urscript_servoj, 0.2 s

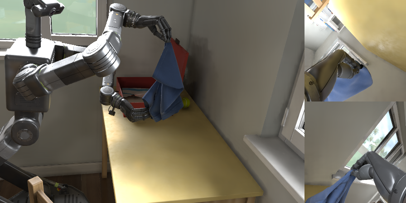R joints 125 31 -82 102 40 -102 76, 564 -163 532, 62 -26 -74, 69 -28 67, 0, tips 14 39 125, 22 49 125, 3 49 126, -12 47 122, -28 48 110. L joints 85 12 -108 106 -11 -56 -5, 522 -126 163, 100 -8 0, 8 94 34, 0, tips 15 -40 125, 24 -48 125, 5 -48 126, -13 -47 122, -28 -49 109. Torso joints 246. Base. Camera 225 -1330 818, 22 88 -43, 97 -21 8
servoj([2.1901, 0.5335, -1.4386, 1.7721, 0.6907, -1.7856, 1.3192]) # right
rq_move(255) # right
set_thumb([0.014, 0.039, 0.125]) # right
set_index([0.022, 0.049, 0.125]) # right
set_middle([0.003, 0.049, 0.126]) # right
set_ring([-0.012, 0.047, 0.122]) # right
set_little([-0.028, 0.048, 0.110]) # right
servoj([1.4868, 0.2103, -1.8797, 1.8509, -0.1981, -0.9773, -0.0804]) # left
rq_move(255) # left
set_thumb([0.015, -0.040, 0.125]) # left
set_index([0.024, -0.048, 0.125]) # left
set_middle([0.005, -0.048, 0.126]) # left
set_ring([-0.013, -0.047, 0.122]) # left
set_little([-0.028, -0.049, 0.109]) # left
set_torso([0.246])
set_base([0.000, 0.000, 0.0000])

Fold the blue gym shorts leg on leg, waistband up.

set_thumb([0.018, 0.068, 0.113]) # right
set_index([0.019, 0.033, 0.118]) # right
set_middle([0.004, 0.041, 0.122]) # right
servoj([1.4715, 0.2095, -1.8827, 1.9036, -0.2068, -1.0346, -0.0928]) # left
set_thumb([0.018, -0.068, 0.113]) # left
set_index([0.019, -0.033, 0.118]) # left
set_middle([0.005, -0.040, 0.122]) # left
set_ring([-0.013, -0.048, 0.122]) # left
